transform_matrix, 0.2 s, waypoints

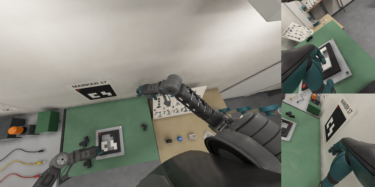R 362 -188 227, 0 0 -100, 76 65 0, 96, tips 15 -12 123, 21 106 124, 4 106 125, -13 107 122. L 275 287 39, -1 -1 -100, 35 94 -2, 30, tips 15 -16 107, 16 -79 107, 6 -44 74, -10 -40 66. Base. Head -34 69. Camera 206 -32 840, 30 -20 -93, -56 -83 0
right matrix: -0.647 0.762 -0.004 0.362 0.762 0.647 0.002 -0.188 0.005 -0.002 -1.000 0.227; gripper: 0.096; thumb: 0.015 -0.012 0.123; index: 0.021 0.106 0.124; middle: 0.004 0.106 0.125; ring: -0.013 0.107 0.122
left matrix: -0.937 0.350 -0.010 0.275 0.350 0.937 -0.013 0.287 0.004 -0.015 -1.000 0.039; gripper: 0.030; thumb: 0.015 -0.016 0.107; index: 0.016 -0.079 0.107; middle: 0.006 -0.044 0.074; ring: -0.010 -0.040 0.066
base: 0.000 0.000 0.000
head: -0.600 1.201

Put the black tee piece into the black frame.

right matrix: -0.647 0.762 -0.005 0.362 0.762 0.647 0.002 -0.188 0.004 -0.002 -1.000 0.226
left matrix: -0.957 0.290 -0.004 0.265 0.290 0.957 -0.005 0.334 0.002 -0.006 -1.000 0.038; thumb: 0.015 -0.016 0.108
